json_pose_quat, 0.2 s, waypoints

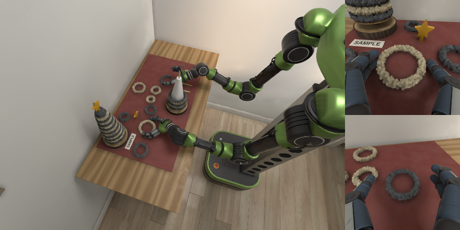R 698 -179 897, 88 -19 -44, -17 -98 10, 114, tips 0 -66 145, 12 65 146, -12 65 147. L 709 211 848, 89 9 -44, 6 -99 -9, 99, tips 0 59 145, 12 -55 147, -12 -59 146. Base. Camera 461 610 1771, 12 -49 -86, -96 -29 3
{"right": {"position": [0.698, -0.179, 0.897], "rotation": [0.086, 0.847, -0.047, 0.522], "gripper": 0.114, "thumb": [0.000, -0.066, 0.145], "index": [0.012, 0.065, 0.146], "middle": [-0.012, 0.065, 0.147]}, "left": {"position": [0.709, 0.211, 0.848], "rotation": [0.054, -0.849, -0.003, -0.526], "gripper": 0.099, "thumb": [0.000, 0.059, 0.145], "index": [0.012, -0.055, 0.147], "middle": [-0.012, -0.059, 0.146]}, "base": [0.000, 0.000, 0.000]}

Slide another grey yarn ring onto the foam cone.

{"right": {"rotation": [0.084, 0.847, -0.044, 0.524], "gripper": 0.115, "thumb": [0.000, -0.067, 0.146], "middle": [-0.012, 0.066, 0.147]}, "left": {"position": [0.708, 0.208, 0.876], "rotation": [0.053, -0.851, -0.002, -0.523], "gripper": 0.082, "thumb": [0.000, 0.050, 0.147], "index": [0.012, -0.052, 0.148], "middle": [-0.012, -0.050, 0.148]}}
